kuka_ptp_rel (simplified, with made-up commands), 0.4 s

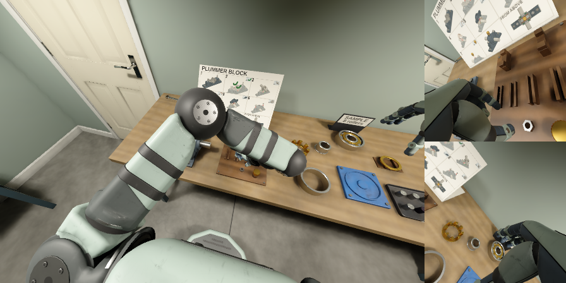R joints 169 58 47 103 80 -19 -52, 449 -356 343, 0 0 -100, 100 0 0, 81, tips 13 -10 103, 18 89 104, 3 90 105, -11 90 102. L joints 121 -20 63 90 83 -8 51, 451 -36 88, -1 0 -100, -78 -62 1, 16, tips 13 -19 104, 13 -60 105, 5 -36 62, -8 -34 55. Torso joints 721. Base. Head 14 52. Camera 128 16 598, 60 15 -79, 25 -97 0

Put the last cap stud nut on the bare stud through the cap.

R: PTP_REL {A1 -0.16, A2 -0.12, A3 -0.02, A4 -0.13, A5 -0.12, A6 0.00, A7 -0.01}
L: PTP_REL {A1 -0.73, A2 -0.45, A3 -0.63, A4 -0.31, A5 -0.44, A6 0.41, A7 0.35}
L: GRIP(16.5)
